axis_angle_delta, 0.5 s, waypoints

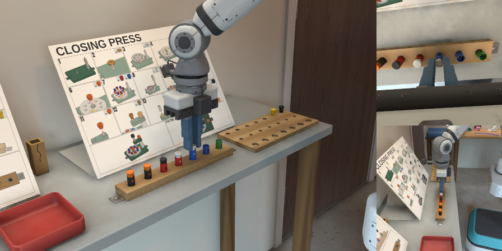R 444 405 52, 0 1 -100, 22 -98 -1, 14. Camera -276 777 424, 83 -42 -38, -46 -89 -3

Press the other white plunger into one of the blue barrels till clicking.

position: 0.0 0.0 -0.4; gripper: 2.9
